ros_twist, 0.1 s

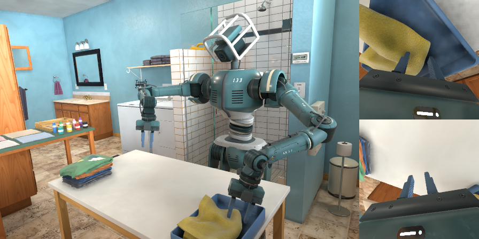R 447 -264 1029, 18 1 -98, -64 76 -11, 28. L 533 256 875, 23 -21 -95, -45 84 -29, 48. Base. Camera 1231 593 1382, -76 -62 -20, -62 78 -5

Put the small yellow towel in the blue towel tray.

right_twist: {linear: {x: 0.000, y: 0.000, z: 0.000}, angular: {x: 0.00, y: 0.00, z: 0.00}}
right_gripper: {position: 0.028}
left_twist: {linear: {x: -0.001, y: -0.001, z: -0.007}, angular: {x: 0.00, y: 0.00, z: 0.00}}
left_gripper: {position: 0.048}
cmd_vel: {linear: {x: 0.000, y: 0.000}, angular: {z: 0.00}}
